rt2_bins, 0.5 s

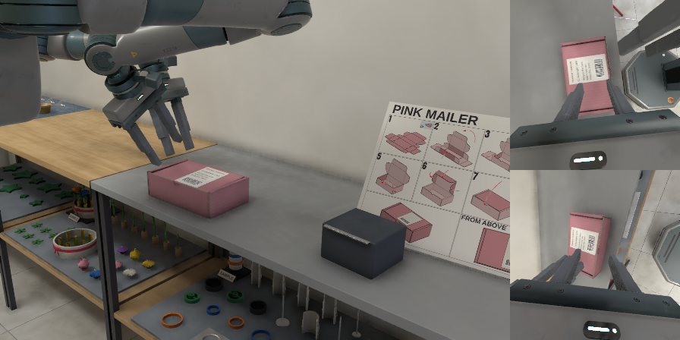R 433 -16 162, 52 2 -85, -85 -3 -52, 63. L 524 46 131, 1 -41 -91, -100 -3 0, 52. Base. Camera -244 -877 492, 71 62 -33, 66 -75 1

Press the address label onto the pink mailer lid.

0 128 128 128 128 128 128 128 127 163 150 128 129 128 127 128 128 128
